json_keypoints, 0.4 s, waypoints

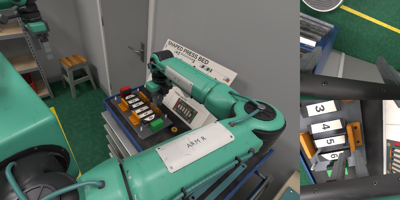R 563 -37 97, 0 1 -100, 98 -19 0, 18. L 297 380 275, 0 0 -100, 0 100 0, 110. Base. Camera 108 -388 593, 58 50 -64, 69 -73 5
{"right": {"points": [563.0, -37.8, 216.6, 544.1, -33.3, 96.6, 581.7, -40.7, 96.5]}, "left": {"points": [297.7, 379.9, 395.3, 297.4, 444.7, 275.2, 297.6, 314.7, 275.5]}, "base": [0.0, 0.0, 0.000]}

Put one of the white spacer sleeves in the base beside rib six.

{"right": {"points": [524.1, -183.1, 203.5, 502.4, -179.3, 83.6, 544.9, -187.7, 83.4]}, "left": {"points": [297.5, 379.8, 395.3, 297.3, 444.7, 275.3, 297.4, 314.7, 275.4]}, "base": [0.0, 0.1, 0.000]}
